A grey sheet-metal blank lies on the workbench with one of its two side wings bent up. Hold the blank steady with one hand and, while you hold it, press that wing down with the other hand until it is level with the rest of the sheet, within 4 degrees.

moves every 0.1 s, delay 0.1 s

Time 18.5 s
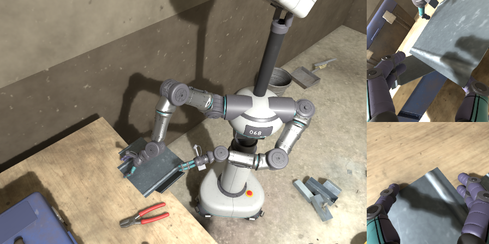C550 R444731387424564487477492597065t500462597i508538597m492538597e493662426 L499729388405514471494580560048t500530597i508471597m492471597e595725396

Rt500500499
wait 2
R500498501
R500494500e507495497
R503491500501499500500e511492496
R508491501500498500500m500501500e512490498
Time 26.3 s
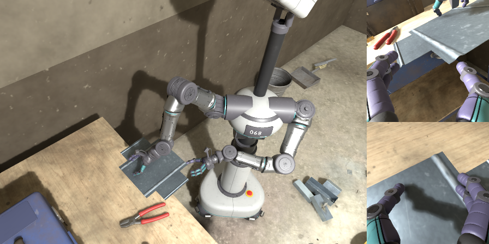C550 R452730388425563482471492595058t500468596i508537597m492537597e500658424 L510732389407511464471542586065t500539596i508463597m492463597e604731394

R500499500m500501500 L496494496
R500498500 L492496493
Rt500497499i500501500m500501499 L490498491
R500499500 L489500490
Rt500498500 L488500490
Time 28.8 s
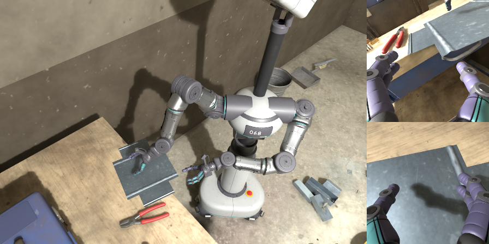C550 R453726388425564483471492595065t500462596i508538597m492538597e506654423 L509730379407512465474546585065t500539596i508463597m492463597e604726391

R531496495500508503500 L552502496491503497500
R539502495500509503500 L552502496492503497500
R543504495500510504500 L552501497492503497500
R544504494500511504500 L551501497491503497500
R545504493500511504500 L551502496491503497500
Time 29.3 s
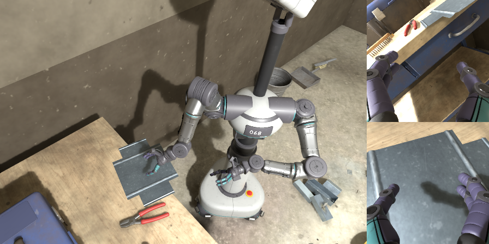C550 R470724386420560493485491598065t500462596i508538597m492538597e520652415 L537731377406512467481560577065t500539596i508463597m492463597e633724386

R544505494500510504500 L552503496491502496500
R542505494500510504500 L550502496492502497500
R534503495500508503500 L540501497494502498500
R524502497500506502500 L529501498495502498500
R512501499 L515500499
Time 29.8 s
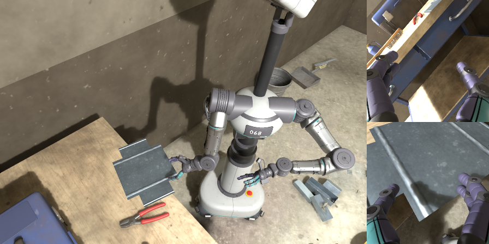C550 R492726383416554508504490599065t500462596i508538597m492538597e534656408 L563732375406512469487572568065t500539596i508463597m492463597e658719394

hold
L500500500
R499500500
hold
R500503500
R500507500
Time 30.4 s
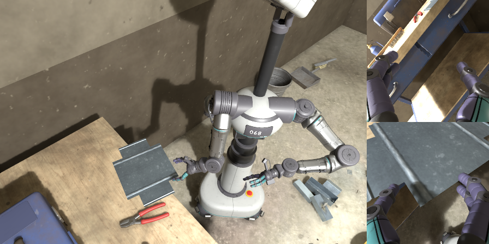C550 R495726383416553510506490599065t500462596i508538597m492538597e536656407 L567733375405513470489574566065t500539596i508463597m492463597e662718397

R499511500
R497512501
R493509502
R489505504499500500500
R483501505498500500500
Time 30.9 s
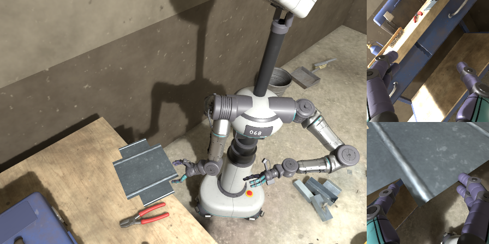C550 R494731383416553510506490599065t500462596i508538597m492538597e536659404 L567733375405513470489574566065t500539596i508463597m492463597e662718397

R479499505498499500500
R475499506498499500500
R473499506498498500500
R472500506499496500500
R470500505500496499500t500498500
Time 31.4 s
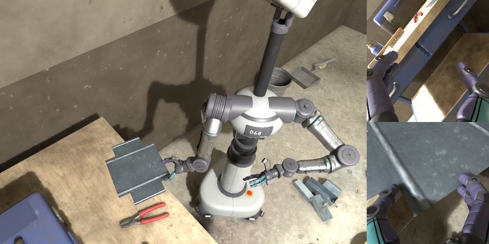C550 R482732386416553507504494600064t500463596i508538597m492539596e530659404 L567733375405513470489574566065t500539596i508463597m492463597e662718397

R470500505501496497500
R471500506501495496500m500498501
R471500506502495496500
R471500506503494496500
R471500505503495496500
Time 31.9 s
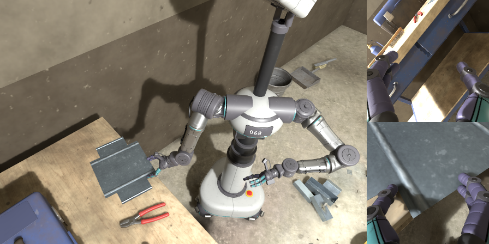C550 R467731388418558500495493600067t500460596i508538597m492539597e520658408 L567733375405513470489574566065t500539596i508463597m492463597e662718397

R471500505502496496500t500503501m500498500
R471501506500496496500e482502508
R471501506500496496500t500504501e482504508
R471501506500497497500
R472501505500497499500t500505501
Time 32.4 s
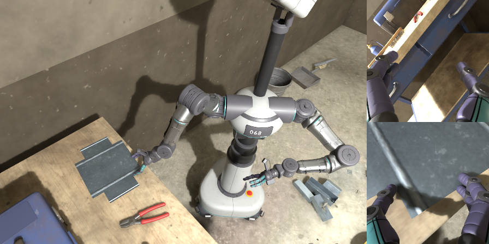C550 R452731391423564494486492599067t500459596i508538597m492538597e510658413 L567733375405513470489574566065t500539596i508463597m492463597e662718397

R477501504501497500500t500505501
R484501503501498500500t500505501
R491502502t500505501
R496502501t500506501
hold
